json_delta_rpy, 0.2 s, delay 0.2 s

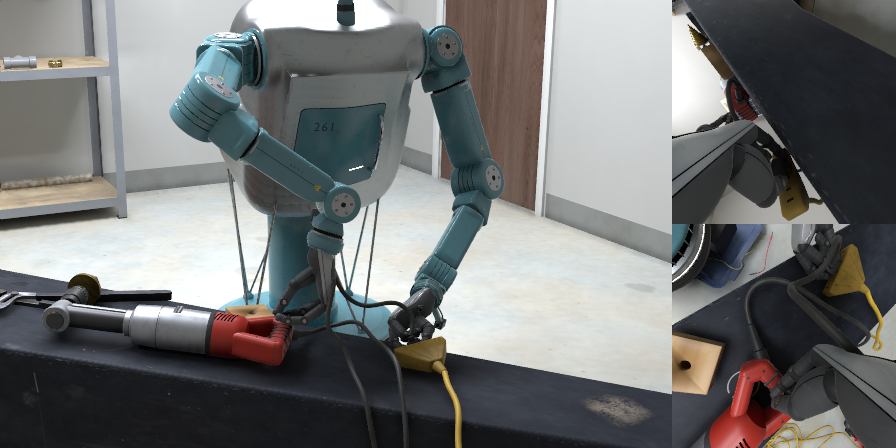R 511 -274 496, -28 -78 -56, 42 43 -80, 0, tips 14 41 124, 21 51 126, 4 49 124. L 570 -18 401, 94 -15 -30, 17 99 2, 1, tips 3 -44 118, 16 -75 125, 7 -45 63. Camera 1961 -900 1101, -86 43 -27, 45 89 0

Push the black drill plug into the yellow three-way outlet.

{"right": {"position": {"x": -0.4, "y": -4.8, "z": 0.2}}, "left": {"grip": 0.00}}
